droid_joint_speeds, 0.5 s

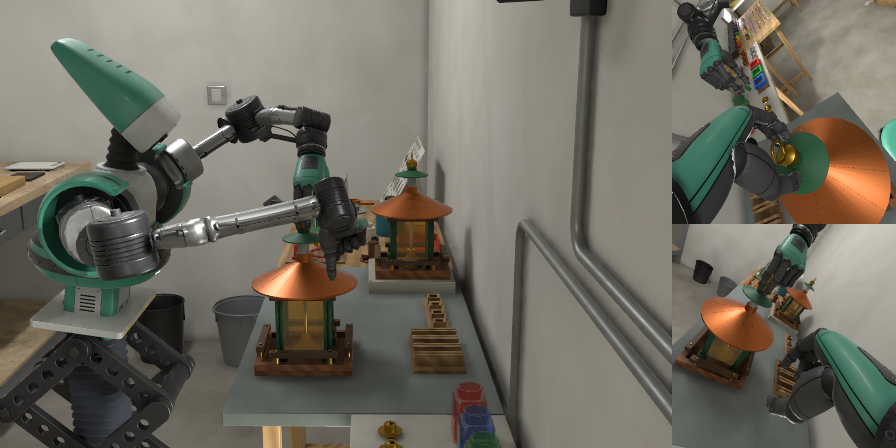R joints 113 66 -95 80 148 -81 -69, 507 -262 283, -2 34 -94, 11 94 34, 24, tips 15 20 124, 15 74 125, 6 43 74, -10 40 66, -21 39 59. L joints 131 35 -103 100 135 -60 -30, 433 -13 304, -1 1 -100, -4 100 1, 42, tips 15 -18 124, 24 -75 125, 6 -75 125, -10 -40 66, -21 -39 60. Torso joints 226. Base. Camera 573 -1692 700, -4 97 -23, 100 4 -1

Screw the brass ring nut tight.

[0.00, -0.01, 0.00, 0.00, 0.00, 0.00, 0.00, 0.75, 0.000, 0.000, 0.000, 0.000, 0.000, 0.000, 0.000, 0.000, 0.000, 0.000, 0.000, 0.000, 0.000, 0.000, 0.000, 1.01, -0.36, -0.73, 0.50, -0.71, 0.45, 2.65, 0.56, 0.000, 0.000, 0.000, 0.000, 0.000, 0.000, 0.000, 0.000, 0.000, 0.000, 0.000, 0.000, 0.000, 0.000, 0.000, 0.000, 0.000, 0.000, 0.000]
